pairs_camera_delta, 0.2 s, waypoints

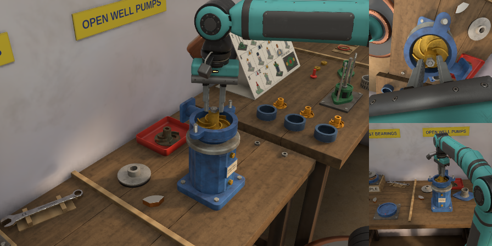R 75 -43 965, 1 85 52, -99 -6 11, 26. Camera 1480, -1 -85 -53

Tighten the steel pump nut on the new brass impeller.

position x=+0 y=+0 z=-1 rotation rx=+0.0 ry=-29.1 rz=-18.0
